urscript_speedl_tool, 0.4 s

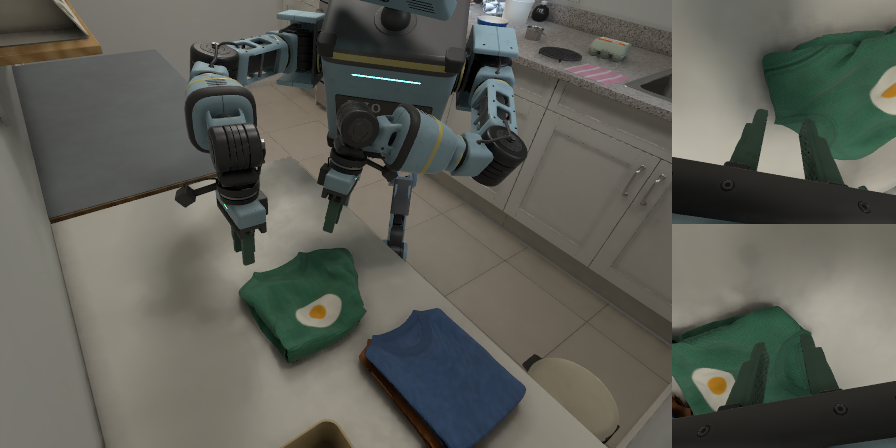R -136 527 532, 0 100 -8, -54 6 84, 32. L 25 529 632, -16 97 -16, -26 -20 -94, 33. Base. Camera 626, 4 65 76, 100 -6 0

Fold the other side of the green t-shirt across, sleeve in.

speedl(in_tool([-0.002, -0.009, 0.037, 0.04, -0.02, -0.01]), a=5) # right
rq_move(181) # right
speedl(in_tool([0.013, -0.002, 0.034, -0.03, 0.07, -0.67]), a=5) # left
rq_move(180) # left
set_base([0.000, 0.000, 0.000])
